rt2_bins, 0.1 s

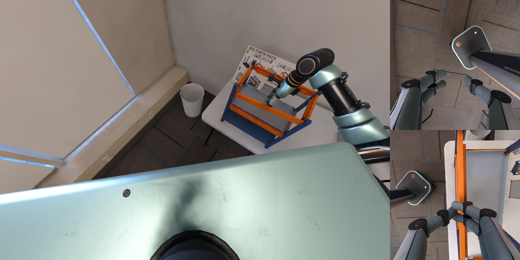R 438 -423 410, 11 6 -99, 73 -69 4, 0, tips 0 -4 139, 12 2 141, -12 2 141. L 124 243 208, -3 -7 -100, -59 -81 8, 32, tips 0 25 145, 12 -24 147, -12 -24 146. Base. Camera 111 -10 929, 41 -6 -91, -15 -99 0

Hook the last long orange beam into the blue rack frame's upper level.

0 125 132 130 129 128 128 255 128 120 132 128 134 132 128 134 131 128 128 128 128 128 128 190 128 128 128 128 128 128 128 128 128 128 128 128
